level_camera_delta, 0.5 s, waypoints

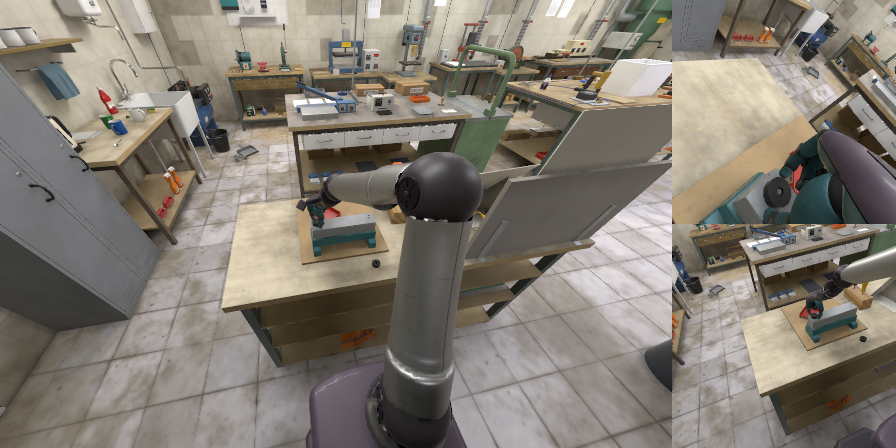R -70 557 596, 0 100 0, -55 0 83, 21, tips 15 21 124, 15 72 126, 6 43 74, -10 41 66, -21 39 59. Base. Camera 708, 0 69 72, 100 0 0

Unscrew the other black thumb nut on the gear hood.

R500502500500500500479t503537487i505463486m500500498r500500497l500500497 B500500500
